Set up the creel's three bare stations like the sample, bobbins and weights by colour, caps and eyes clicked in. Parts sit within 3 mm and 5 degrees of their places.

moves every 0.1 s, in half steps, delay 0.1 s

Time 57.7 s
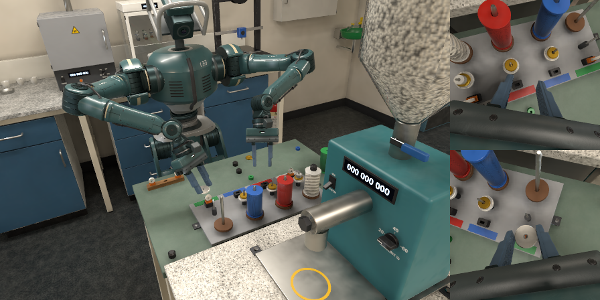C530 R476656453538587469441498420038e384583480 L524653483496586449400501510041e575587564

R530496466 L432538601
R519506476 L438548594
R511514488 L449548578
R503516497 L461546556e495534485
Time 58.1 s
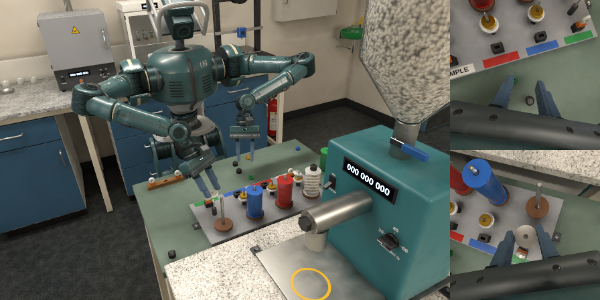C530 R482656446539587469441498419038e392584479 L510662505495586450400500510038e576592565

R500514500 L476540534e495526485
R500510500 L488534515e495522491
R500506500 L498524505e494516494
L501516502
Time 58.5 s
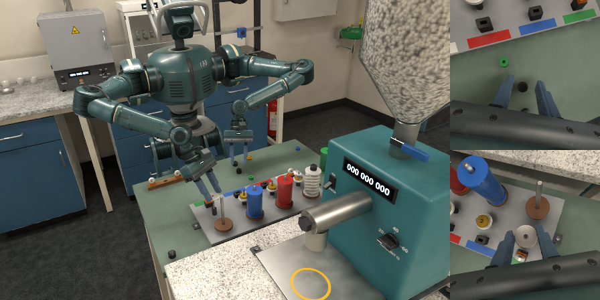C530 R482658446539587469441498420038e392585479 L506669509495587450400500510038e575596563

L500508500
hold
hold
hold
R500502500 L500510500
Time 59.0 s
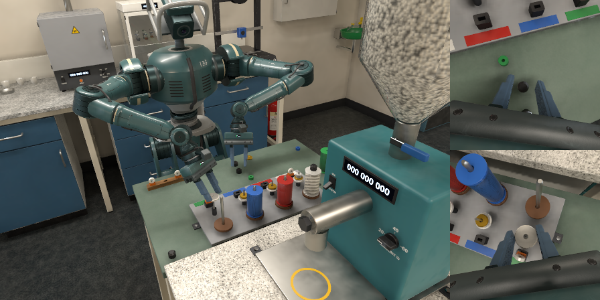C530 R482658446539587469441498420038e392585479 L506670509495587450400500510038e575598563

R500508500 L500522500
R500516500 L500528500
R500520500 L500524500
R501528502 L500516500
